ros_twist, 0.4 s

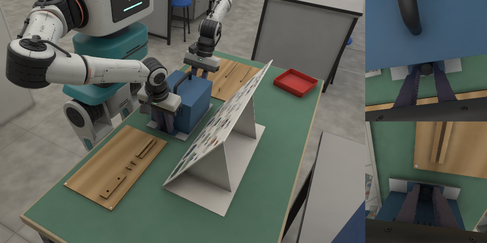R 381 -155 23, 1 26 -97, -100 -3 -1, 28. L 377 64 22, 0 -26 -97, -100 -3 1, 28. Base. Camera 769 -787 686, -35 68 -65, 87 50 5

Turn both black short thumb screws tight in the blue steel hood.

right_twist: {linear: {x: 0.030, y: -0.015, z: -0.001}, angular: {x: 0.00, y: 0.00, z: 0.00}}
right_gripper: {position: 0.027}
left_twist: {linear: {x: -0.030, y: 0.016, z: 0.000}, angular: {x: 0.00, y: 0.00, z: 0.00}}
left_gripper: {position: 0.027}
cmd_vel: {linear: {x: 0.000, y: 0.000}, angular: {z: 0.000}}
